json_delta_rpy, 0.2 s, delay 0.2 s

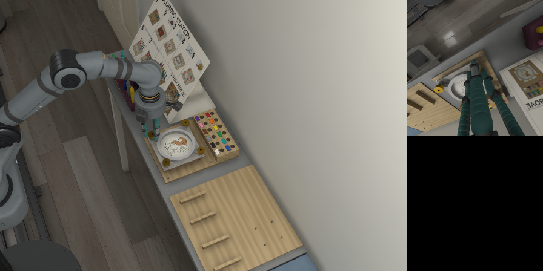R 600 77 920, -1 0 -100, -24 97 0, 27. Base. Camera 299 -895 2295, 27 53 -81, 91 -41 4

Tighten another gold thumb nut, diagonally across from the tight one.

{"arm": {"position": {"x": -0.5, "y": -0.4, "z": 0.3}, "rotation": {"roll": 0.3, "pitch": -0.3, "yaw": 25.6}, "grip": 0.31}}
